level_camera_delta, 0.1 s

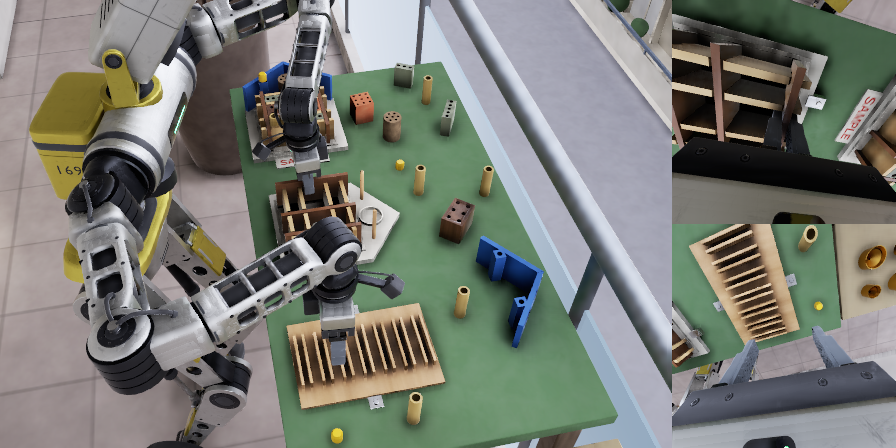R -16 941 625, 0 100 0, 11 0 -99, 76. L -73 1047 1056, 5 100 1, -20 0 98, 8. Base. Camera 1112, -1 74 67, 100 2 0

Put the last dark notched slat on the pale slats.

L500508500500500500493 B500500500
